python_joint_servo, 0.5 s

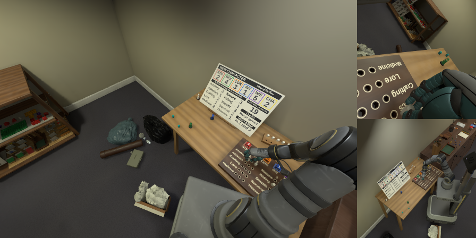R joints 31 29 -2 119 -137 -57 35, 361 -83 819, 1 1 -100, 18 98 1, 6, tips 13 30 105, 20 49 106, 5 48 105. Torso joints 518. Base. Camera 10 181 1483, 58 19 -80, 31 -95 0
arm.servo_j([0.549, 0.509, -0.034, 2.075, -2.384, -1.000, 0.604])
arm.gripper.move(0.006)
arm.move_thumb(0.013, 0.030, 0.105)
arm.move_index(0.020, 0.049, 0.106)
arm.move_middle(0.005, 0.048, 0.105)
torso.move(0.518)
base.move(0.000, 0.000, 0.000)

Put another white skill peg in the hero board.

arm.servo_j([0.549, 0.550, -0.029, 2.076, -2.369, -0.973, 0.569])
arm.gripper.move(0.000)
arm.move_thumb(0.013, 0.037, 0.103)
arm.move_index(0.019, 0.046, 0.105)
arm.move_middle(0.005, 0.045, 0.104)
